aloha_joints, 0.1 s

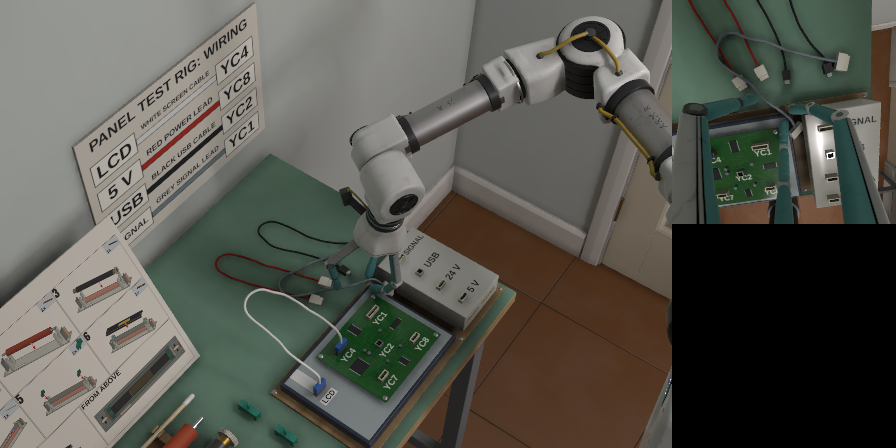R joints 96 45 -109 96 -98 72 12, 556 -191 40, 15 -6 -99, -75 -66 -7, 41, tips 0 -51 199, 13 7 200, -13 8 200. Torso joints 383. Base. Camera 142 731 1437, 29 -56 -78, -89 -46 0
[1.681, 0.785, -1.908, 1.681, -1.703, 1.248, 0.211, 0.24, 0.000, -0.051, 0.199, 0.013, 0.007, 0.200, -0.013, 0.008, 0.200, 0.383, 0.000, 0.000, 0.000]

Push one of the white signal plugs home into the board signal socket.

[1.681, 0.784, -1.908, 1.681, -1.703, 1.247, 0.211, 0.13, 0.000, -0.052, 0.200, 0.000, 0.000, 0.196, 0.005, -0.003, 0.194, 0.383, 0.000, 0.000, 0.000]
